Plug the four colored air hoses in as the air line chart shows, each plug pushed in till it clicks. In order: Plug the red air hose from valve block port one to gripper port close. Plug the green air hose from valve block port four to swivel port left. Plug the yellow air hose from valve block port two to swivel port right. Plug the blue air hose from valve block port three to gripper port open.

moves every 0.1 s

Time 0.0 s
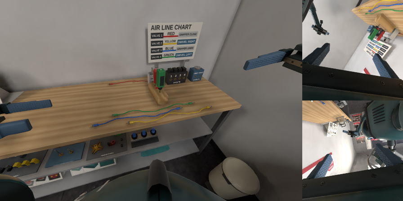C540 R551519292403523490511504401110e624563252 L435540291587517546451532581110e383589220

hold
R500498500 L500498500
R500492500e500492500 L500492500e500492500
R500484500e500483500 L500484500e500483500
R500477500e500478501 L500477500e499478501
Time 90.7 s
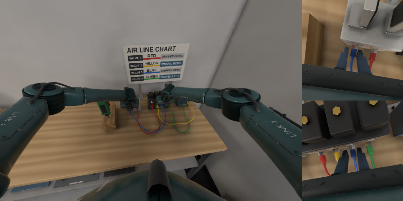C540 R518625390494589544599500514022e563550309 L459627379482589543598513515022e414548312

R501488496 L501488496
R503480492 L503480490
R505474489500500500540 L504476483501500500540
R511473485500500500540 L506479471502500499540
R515477481500500500540 L506486459502499499540
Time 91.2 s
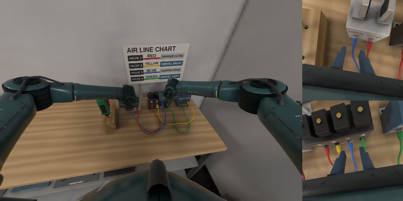C540 R522613384494589545599500514039e572542308 L461617368483588545598511515037e409542311

R518480479501500501535 L504491452503498499540
R520481477 L500494450504498498540
R523482475501499500500 L491496451505497498540
R524483473502499500500e534482482 L482498454506497498540
R525486471 L472501463506497498533
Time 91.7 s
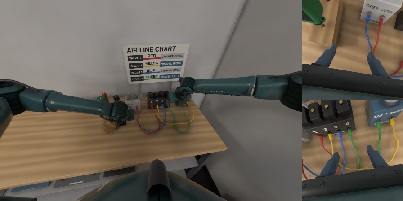C540 R533603370493588548599500515070e591532300 L456614343485584552598506520082e397540304

R526488471501500500500 L462503472505497498500
R525492473501501500500 L456504483505497498500e462499467
R522495476501501500500 L456504492505498498500
R516497483 L465503498503498499500
R509499490 L478502500501499500500
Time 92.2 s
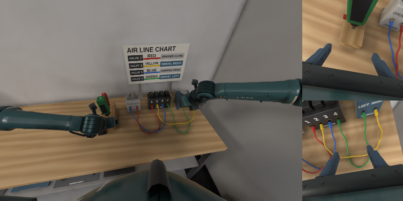C540 R544599357493587549599500514070e606529289 L436615336485580558597500525102e378540288

R504501496 L489501502501500500500
hold
R500500500
hold
R500500500500500500540 L500502500500500500494
L499507504
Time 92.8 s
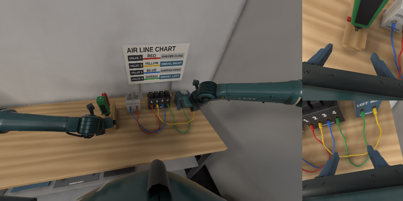C540 R545599357493587549599500514076e606528288 L434616337485580559597500524096e376541285

L498513510
R500500500 L496522517
L495528521500500500494
L494527520
L496522516
